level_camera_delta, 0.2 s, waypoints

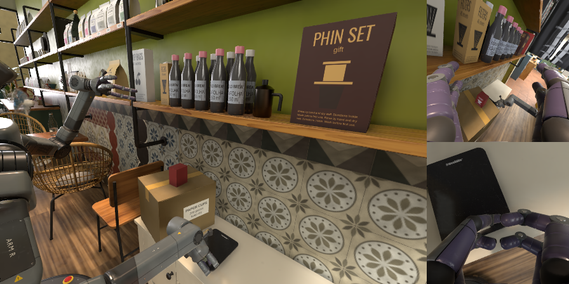R 6 752 680, 45 86 25, 49 0 -87, 0, tips 0 1 176, 22 14 130, -22 13 130, -22 -13 130. L -461 20 1027, 98 7 -20, -16 -36 -92, 151, tips 22 88 176, 22 -88 176, -22 -88 176, -22 88 176. Camera 789, 1 27 96, 100 -3 0

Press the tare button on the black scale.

R501474500t500499500i500500500m500500500r500500500 L500500500
